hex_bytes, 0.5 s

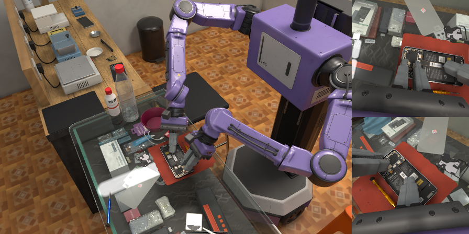R -67 865 674, -12 74 -66, -98 0 17, 0. L -16 863 600, -53 81 -25, -42 0 91, 15. Camera 1693, -5 72 70, 100 6 0

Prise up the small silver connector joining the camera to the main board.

800800800800800800FFB85881088A8055C4804D53
